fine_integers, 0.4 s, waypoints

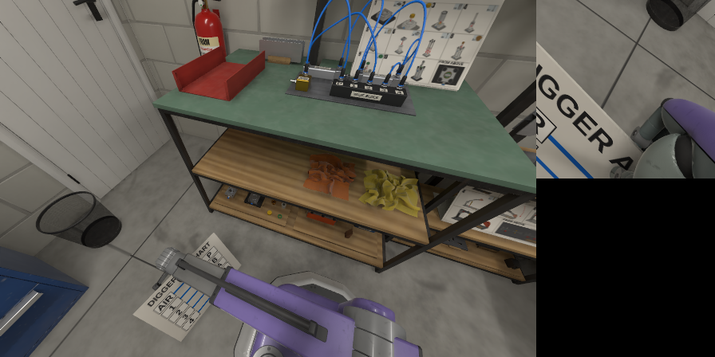R 73 637 236, -6 -34 -94, 16 92 -35, 0, tips 16 39 121, 20 52 120, 4 50 123, -13 49 120, -28 50 106. Base. Head 20 50. Camera 27 199 1147, 60 22 -77, 34 -94 0
7349,63719,23622,-2550,-30502,5456,0,1573,3904,12052,2021,5180,12014,413,4964,12336,-1268,4856,12012,-2753,5005,10615,0,0,0,3505,8735

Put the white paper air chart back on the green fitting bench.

6821,62168,24720,-2614,-30509,5426,0,1987,7111,10223,1977,3329,11133,527,3635,11603,-1146,4287,11700,-2759,4949,10577,-3,14,-1,3501,8733
